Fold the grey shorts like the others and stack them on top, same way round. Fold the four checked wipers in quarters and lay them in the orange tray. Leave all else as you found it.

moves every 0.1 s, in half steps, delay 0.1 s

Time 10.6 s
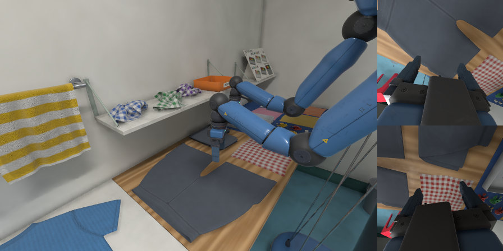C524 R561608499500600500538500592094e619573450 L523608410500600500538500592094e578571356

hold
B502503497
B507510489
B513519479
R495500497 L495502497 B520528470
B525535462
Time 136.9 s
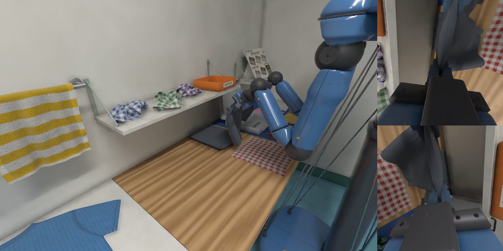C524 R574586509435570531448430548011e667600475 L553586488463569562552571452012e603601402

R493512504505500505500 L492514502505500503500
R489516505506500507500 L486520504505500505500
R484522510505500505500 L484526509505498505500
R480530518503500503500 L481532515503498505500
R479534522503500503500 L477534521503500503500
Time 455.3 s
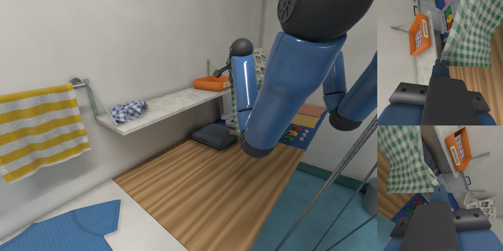C524 R613538481444558560481421559002e644571405 L550538461509558581519579442002e545568365

B494501451
B495501462
B497500475
B499500489
hold
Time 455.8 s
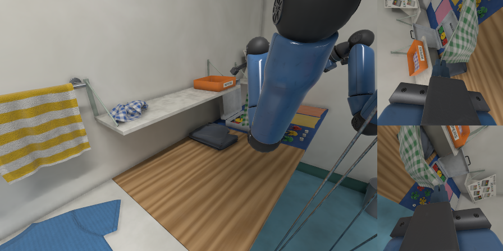C524 R637538475454558567490421561002e657571394 L571537465521558579510579439002e553568372

hold
hold
hold
hold
hold
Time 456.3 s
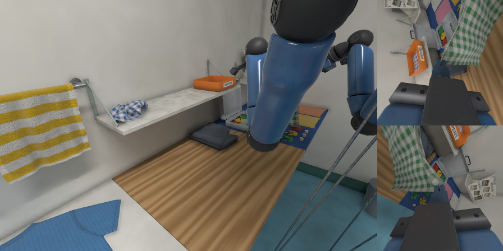C524 R636538476454558567490421561002e657571394 L571538465521558579511579439002e553568372

hold
hold
hold
hold
hold
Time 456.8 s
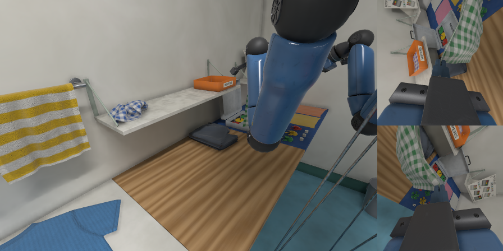C524 R636538476454558567490421561002e657571394 L571538465521558579510579439002e553568372

hold
hold
hold
hold
hold
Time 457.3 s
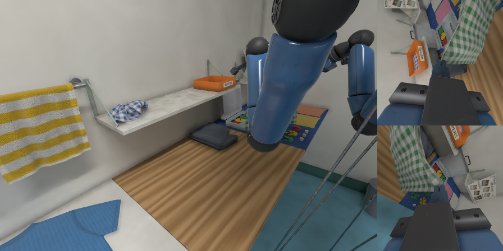C524 R636538476454558567490421561002e657571394 L571538465521558579510579439002e553568372

hold
hold
hold
hold
hold
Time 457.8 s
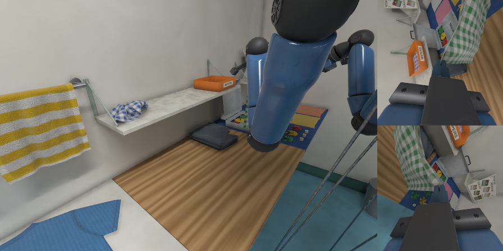C524 R636538476454558567490421561002e657571394 L571538465521558579510579439002e553568372

hold
hold
hold
hold
hold
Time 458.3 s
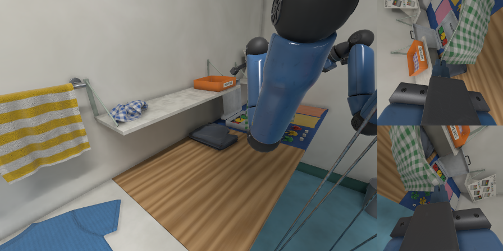C524 R636538476454558567490421561002e657571394 L571538465521558579510579439002e553568372

hold
hold
hold
hold
hold
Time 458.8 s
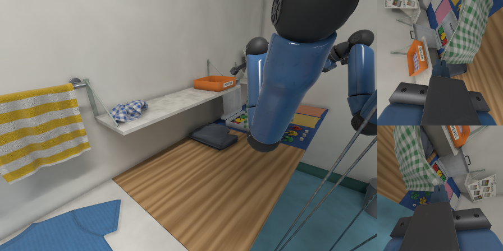C524 R636538476454558567490421561002e657571394 L571538465521558579510579439002e553568372

hold
hold
hold
hold
hold
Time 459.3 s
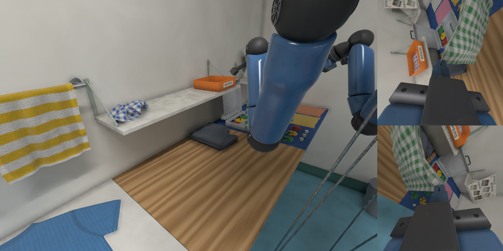C524 R636538476454558567490421561002e657571394 L571538465521558579510579439002e553568372

hold
hold
hold
hold
hold
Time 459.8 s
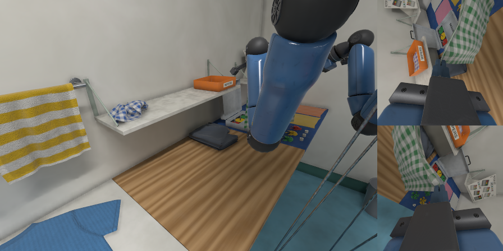C524 R636538476454558567490421561002e657571394 L571538465521558579510579439002e553568372

hold
hold
hold
hold
hold
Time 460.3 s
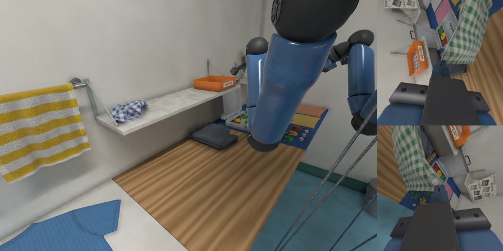C524 R636538476454558567490421561002e657571394 L571538465521558579510579439002e553568372

hold
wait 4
R496502499 L496502499
R491508496498500501500 L489508497498500499500
R483516492494500500500 L480516495494502500500
R475522490492502500500 L469522494491504498500
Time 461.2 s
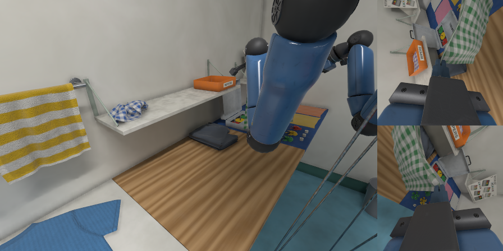C524 R635539476454558567490422561002e656571393 L570538465522558578511578439002e552568371

R463530487487502499500 L459530493489504497500
R457538485485502500500 L452538490485504498500
R452542482484502500500 L447544489483504498500
R449544481483502498500 L445544488482504496500
R449544481483502498500 L445544488482504496500
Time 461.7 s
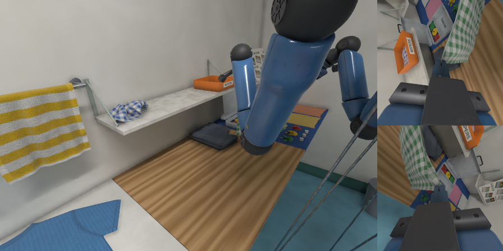C524 R625548472455566560491430571002e652573389 L558548463526567570510570430002e546569370

R449546479481502499500 L447546487482504496500
R449546479481502499500 L449546487481504497500
R449544479481502499500 L451546486481504499500
R449542479484504496500 L451544488483500507500
R451544480486508493500 L449544489483496515500
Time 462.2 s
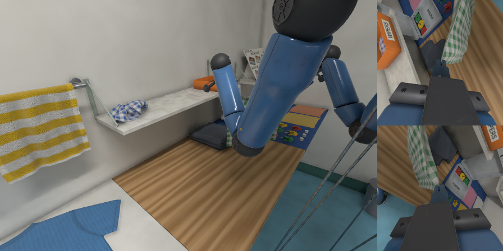C524 R610561466458577548491443582002e647574384 L543561459531577556509557418002e539569368

R455542479487510489500 L451542488485494521500
R455540479489512489500 L453540488486492525500
R457538480489512489500 L455538487486492525500
R460536482489510489500 L460536488487494522500
R465530485489508490500 L467532492489494520500
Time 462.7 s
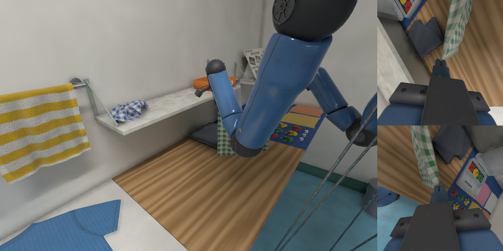C524 R596574460472587541495456589002e641574382 L529574455510589545504544410002e539570368

R474524486492506492500 L476524494492494515500
R483516492495504495500 L484514496494496510500
R490508494498504499500 L491508496497498505500
L498502499499500502500
R499500498
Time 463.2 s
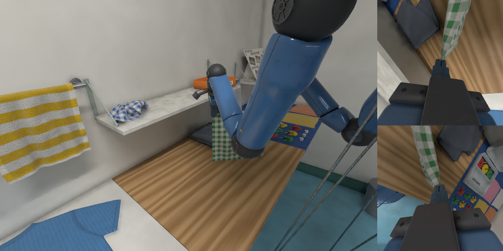C524 R591579457479590538497461592002e638574382 L523579454500592539503539408002e539570367

hold
hold
hold
hold
hold
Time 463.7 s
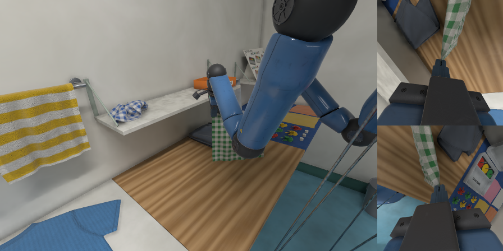C524 R590579457479590538498461592002e638574382 L524579454500592539503539408002e540570367

hold
hold
hold
hold
hold
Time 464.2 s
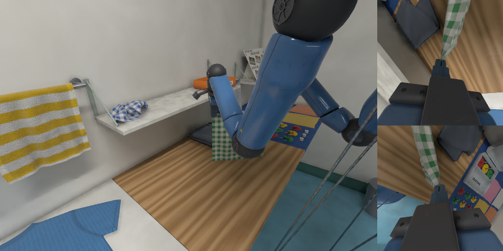C524 R590579457478590538498461592002e638574382 L524579454500592539503539408002e540570367

hold
hold
hold
hold
hold
hold
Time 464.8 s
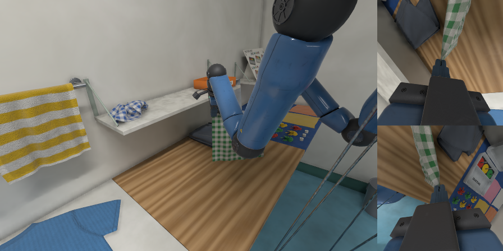C524 R590579457478590538498461592002e638574382 L524579454500592539503539408002e540570367

hold
hold
R501504496498500499500 L499502496
R500508492 L500508492498500501500
R501514487498500499500 L500514485
R501520479496500499500 L501520479496500499500
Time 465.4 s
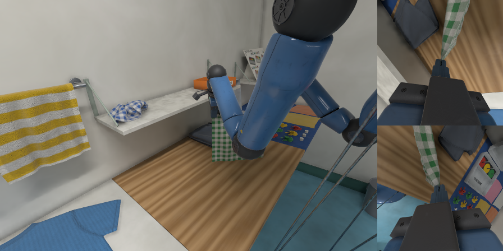C524 R590580456479591537497462592002e639574381 L524580453499592538503538408002e540570366

R502528470496500499500 L502528470493500498500
R503532464496500499500 L503534464493500498500
R501534458493500498500 L501534458493500498500
R501534456493500498500 L503534456494500500500
R503534456494500500500 L503534456494500500500
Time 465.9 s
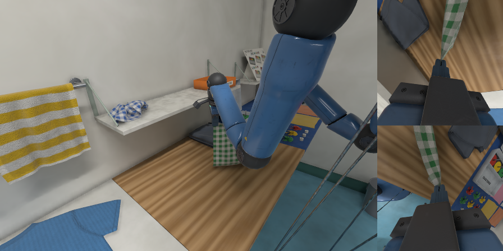C524 R591589447481593532497466594002e642576374 L524589444501594533503533406002e541573359

R503534456494500500500 L501536456493500498500
R503536458491500498500 L501536458493500498500
R502538460491500498500 L502538460493500498500
R502540460493500498500 L502540460491500498500
R502542460493500498500 L502540460491500498500
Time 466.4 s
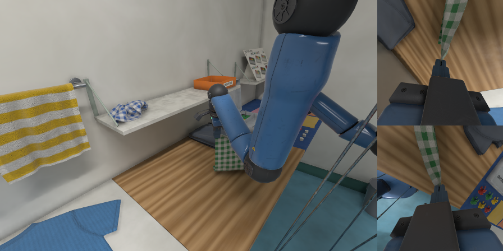C524 R592599435482595526496473596002e648577365 L525599432503596527504527404002e544576347

R502540462493500498500 L502540460493500498500
R502538462491500498500 L502540460493500498500
R501538458491498498500 L502536460493500498500
R503536456494500500500 L501534458494500500500
R503534456494500500500 L503534456494500500500
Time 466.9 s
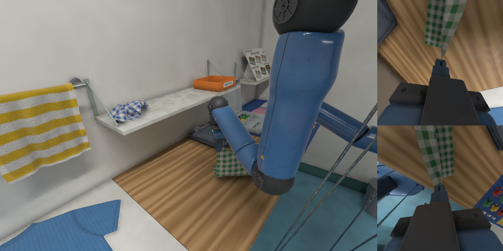C524 R592610424484597519495480598002e654577359 L525610421505598521504521402002e546577338

R503532456493500498500 L503534456493500498500
R502534460493500498500 L502536460493500498500
R501536466493500498500 L501536466494500500500
R500534477494500500500 L501534475494500500500
R501530487494500500500 L500530485493500498500
